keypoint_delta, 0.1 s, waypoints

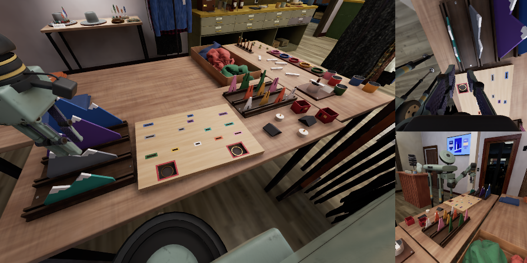R -280 245 197, 0 100 0, -13 0 99, 26. Base. Camera 1308, 0 73 68, 100 0 0

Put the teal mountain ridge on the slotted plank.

R458531474511501501489501496 B500501500
